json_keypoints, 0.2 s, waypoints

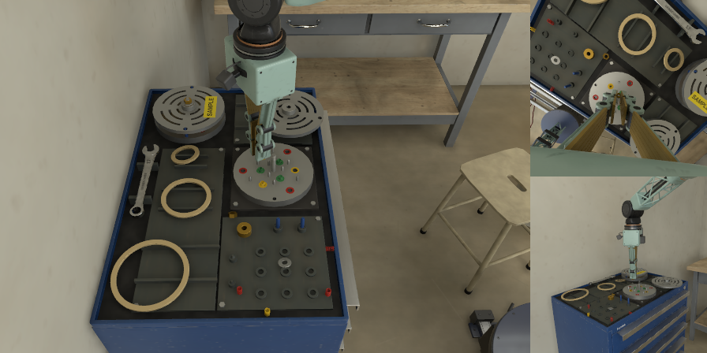R 991 -204 106, 0 1 -100, 49 -87 -1, 8. Camera 991 469 763, -1 -67 -74, -100 1 0
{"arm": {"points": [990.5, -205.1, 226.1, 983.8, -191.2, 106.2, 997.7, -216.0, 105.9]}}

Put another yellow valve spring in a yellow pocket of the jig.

{"arm": {"points": [985.9, -246.9, 212.7, 981.1, -237.9, 92.7, 991.0, -255.2, 92.7]}}
